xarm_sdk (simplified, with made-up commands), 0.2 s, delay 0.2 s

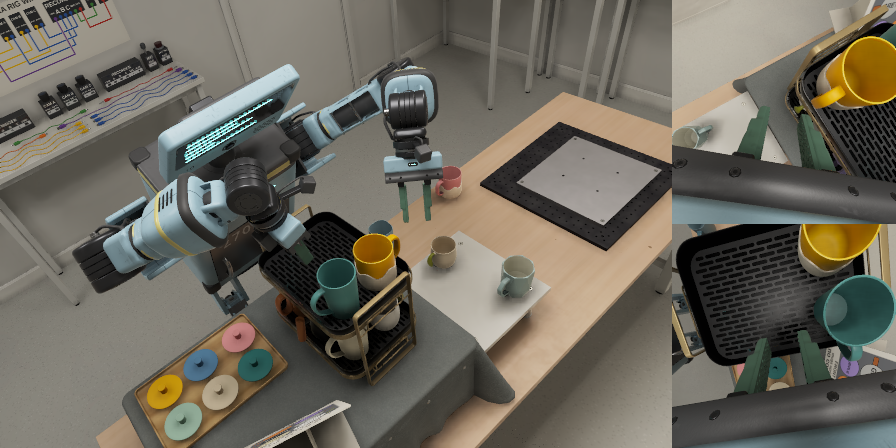R 482 -62 548, 0 25 -97, 100 2 1, 31. L 566 171 523, 37 -35 -86, -69 -72 0, 32. Base. Camera 1087 -344 1237, -61 38 -69, 65 74 -16
right.set_servo_cartesian([481.8, -61.7, 548.0, 179.4, -14.6, 91.3])
right.set_gripper_position(243)
left.set_servo_cartesian([566.5, 171.0, 522.8, 179.9, -30.6, -43.7])
left.set_gripper_position(248)
base.move(0.0, 0.0, 0.0)

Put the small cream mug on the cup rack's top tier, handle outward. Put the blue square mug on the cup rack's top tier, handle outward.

right.set_servo_cartesian([466.8, -43.4, 533.2, 179.5, -14.8, 91.3])
left.set_servo_cartesian([568.7, 174.2, 523.2, 179.9, -30.5, -16.9])
base.move(-0.1, 0.2, 0.0)
